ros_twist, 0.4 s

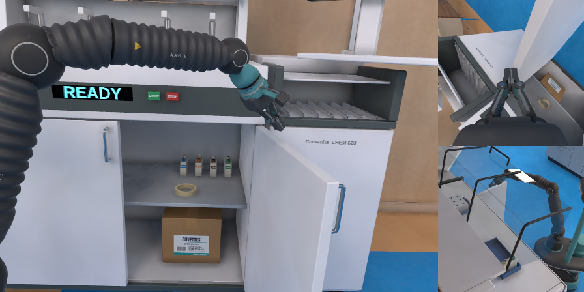R 723 -189 832, 67 -15 -73, -71 15 -69, 0. Camera 20 -645 1018, 69 66 -29, 70 -72 4

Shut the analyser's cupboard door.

twist: {linear: {x: 0.024, y: -0.269, z: -0.015}, angular: {x: 0.02, y: 0.06, z: -0.39}}
gripper: {position: 0.000}
